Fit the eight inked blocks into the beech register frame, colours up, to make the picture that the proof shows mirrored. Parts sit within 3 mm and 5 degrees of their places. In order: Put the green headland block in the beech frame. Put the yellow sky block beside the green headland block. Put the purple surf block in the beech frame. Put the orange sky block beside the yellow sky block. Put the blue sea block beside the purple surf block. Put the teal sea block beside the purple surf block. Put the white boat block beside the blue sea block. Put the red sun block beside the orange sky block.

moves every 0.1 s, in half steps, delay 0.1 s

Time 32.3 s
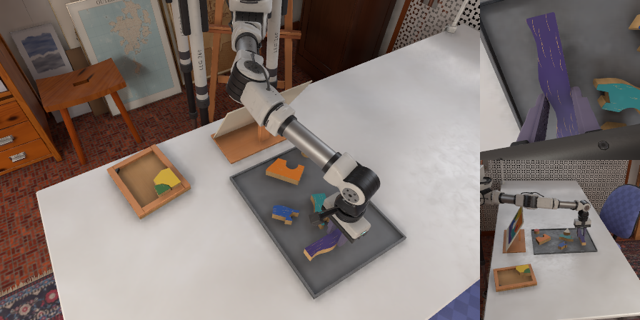C550 R559698352500600499447501585030e502625420

R388480537502464501500
R375494543502460501500
R374500544503460499500
R375500543503460499500
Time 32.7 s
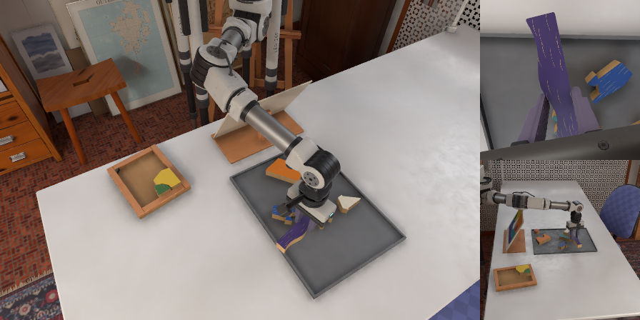C550 R536696360500600499426500568030e478619427

R375500543503460499500
R373500542500458500500
R372500543500458500500
R373500542500460500500
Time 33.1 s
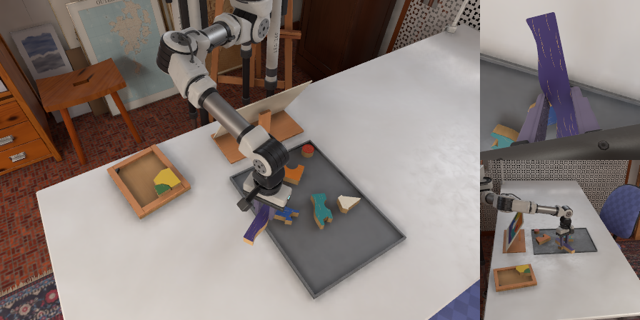C550 R510696369500600499410500544030e457616439

R375500543502460501500
R375500543502460501500
R375500543500460500500
R375500543501460498500
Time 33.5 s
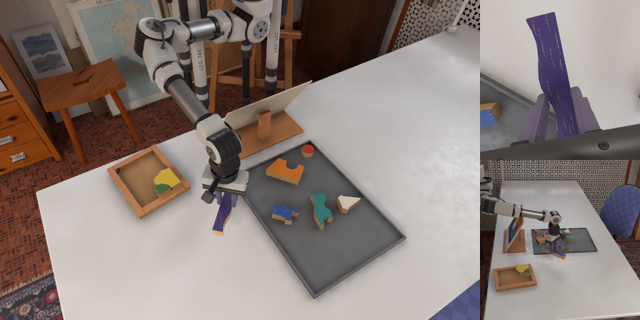C550 R484696378500600500401500517030e442615455

R375502543501460498500
R376500541500460500500
R376500541499458502500
R375500543502458501500
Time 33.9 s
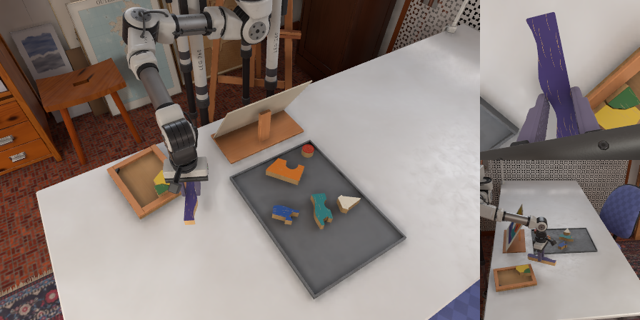C550 R459696387500600499401500488030e432617471

R375500543502460501500
R373500542500460500500
R377502539500460500500
R390506538500460500500
